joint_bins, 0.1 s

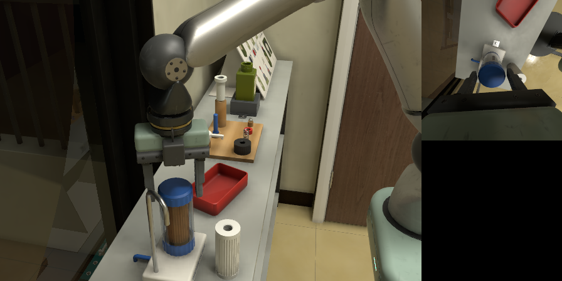R joints 0 26 36 93 -16 67 -73, 507 232 149, 0 0 -100, -93 -37 0, 68. Torso joints 360. Camera 317 754 559, 21 -84 -49, -97 -23 -1

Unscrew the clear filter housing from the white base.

122 127 119 128 132 127 167 157 128
